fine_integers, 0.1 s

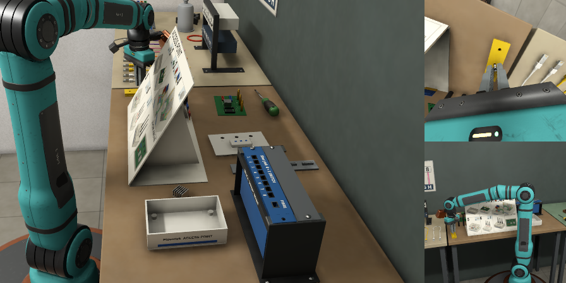R -79 513 40, 0 0 -100, -96 27 0, 10. Base. Camera 847 -574 660, -43 74 -51, 85 53 5
-7922,51263,3989,-18935,25055,50,955,0,0,0

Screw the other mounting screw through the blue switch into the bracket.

-7300,50426,9285,-19376,24729,41,12,5,-2,-3
